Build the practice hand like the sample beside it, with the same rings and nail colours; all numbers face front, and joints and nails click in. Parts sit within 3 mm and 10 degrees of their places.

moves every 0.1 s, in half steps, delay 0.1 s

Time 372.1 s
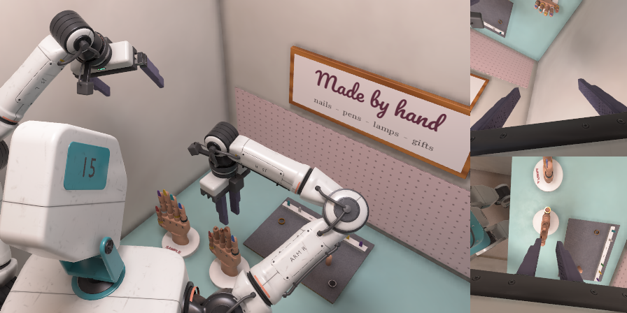C543 R484716425500600500565500576033e545667384 L429640465514582555401515504128e369630395

R559558571e509526503
R563570572
R561576571
R559580571
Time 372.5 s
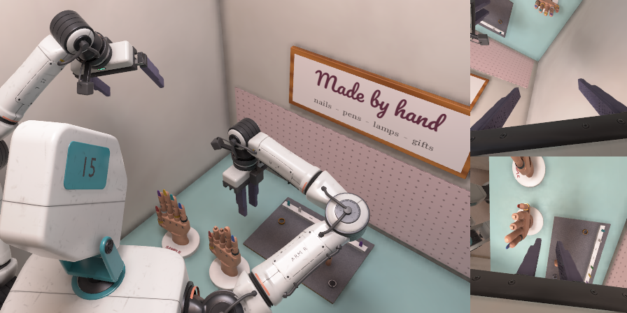C543 R497728440499600499565501576033e547674385 L429640465514582555401515504128e369629395

R557582570
R556584568
R554586567
R551582564
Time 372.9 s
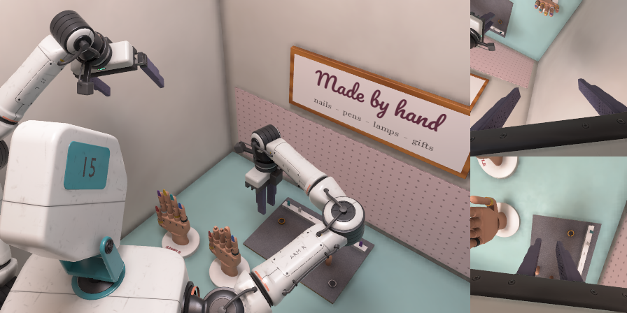C543 R510746455500600499565501576033e546681390 L429640465514582555401515504128e369629395

R544572554503502499500
R534554542e486516520
R522536527
R512518515
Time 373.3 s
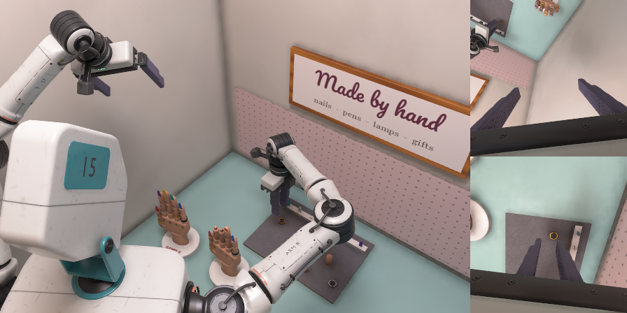C543 R520761466500600499566501575033e543687396 L429640465514582555401515504128e369629395

R504508506
hold
R497500501
hold
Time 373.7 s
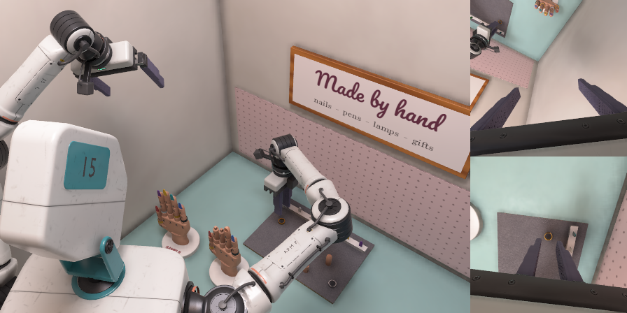C543 R522764468500600500566500575033e542688397 L429640465514582555401515504128e369629395

hold
R500508500
R500518500
R500534500
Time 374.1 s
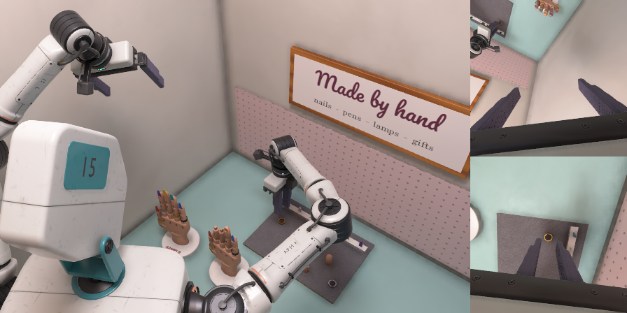C543 R521765468500600500566500575033e542689397 L429640465514582555401515504128e369629395

R500546500
R500552500
R500550500
R500538500
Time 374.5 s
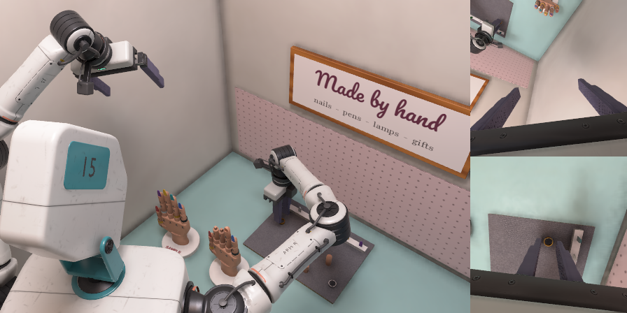C543 R521775468500600500566500575033e542692398 L429640465514582555401515504128e369629395

R500522500
R500510500
hold
hold
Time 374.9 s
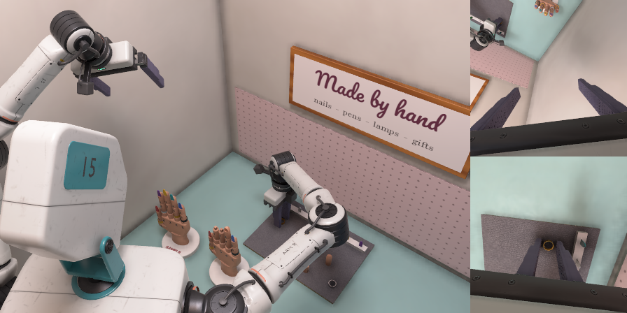C543 R521780468500600500566500575033e542695398 L429640465514582555401515504128e369629395

R500498500500500500467
hold
R500500500
hold
hold
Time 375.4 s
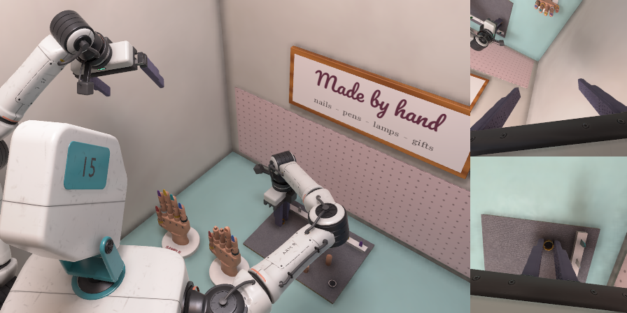C543 R521780468500600500566500575021e542695398 L429640465514582555401515504128e369629395

hold
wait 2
R500490500
R498476499
R495452496
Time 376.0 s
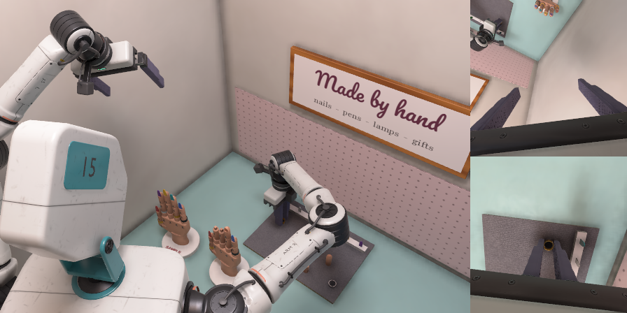C543 R521778469500600500566500575020e542695398 L429640465514582555401515504128e369629395

R491430488
R482412479
R472404466e513458477
R465404457e512456474
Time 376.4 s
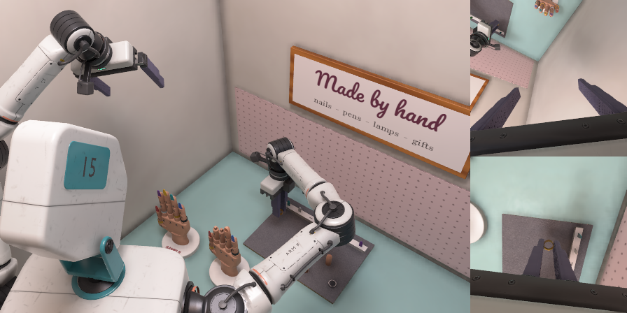C543 R518762465500600501566499575020e544689395 L429640465514582555401515504128e369629395

R458410451e509460476
R452416444
R448420438
R447424436
